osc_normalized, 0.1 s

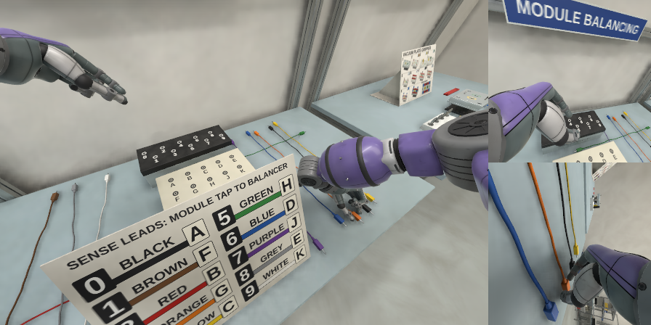R 404 -352 14, -64 -42 -64, 55 -84 0, 12, tips 15 28 124, 15 66 125, 6 44 74, -10 40 66. L 466 240 373, 32 -56 -77, -87 -49 0, 15, tips 15 -25 125, 15 -67 125, 6 -43 75, -10 -40 66. Base. Head 0 46. Camera 149 0 509, 70 0 -72, 0 -100 0

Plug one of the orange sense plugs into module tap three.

[0.000, 0.000, 0.000, 0.000, 0.000, 0.000, 0.90, 0.000, 0.000, 0.000, 0.000, 0.000, 0.000, 0.000, 0.000, 0.000, 0.000, 0.000, 0.000, 0.000, 0.000, 0.000, 0.000, 0.000, 0.000, 0.69, 0.000, 0.000, 0.000, 0.000, 0.000, 0.000, 0.000, 0.000, 0.000, 0.000, 0.000, 0.000, 0.000, 0.000, 0.000, 0.000, 0.000]
